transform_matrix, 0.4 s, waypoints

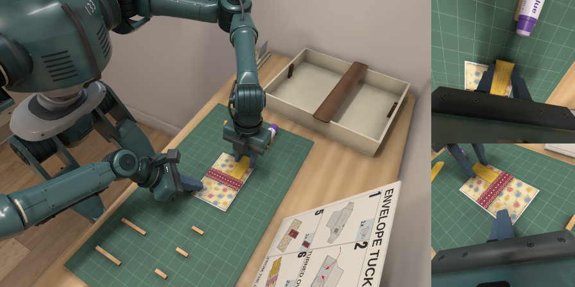R 456 -27 26, 52 56 -65, 75 -66 3, 0. L 519 111 26, 3 2 -100, 100 1 3, 33. Base. Camera 727 -378 665, -36 57 -74, 85 53 0
right matrix: 0.411 0.748 0.521 0.456 0.501 -0.663 0.557 -0.027 0.762 0.032 -0.647 0.026; gripper: 0.000
left matrix: -0.007 0.999 0.033 0.519 1.000 0.006 0.023 0.111 0.022 0.033 -0.999 0.026; gripper: 0.033
base: 0.000 0.000 0.000

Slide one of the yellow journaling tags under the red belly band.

right matrix: 0.416 0.748 0.518 0.456 0.504 -0.663 0.554 -0.028 0.757 0.031 -0.652 0.023
left matrix: -0.007 0.999 0.033 0.520 1.000 0.007 0.005 0.089 0.005 0.033 -0.999 0.026; gripper: 0.031
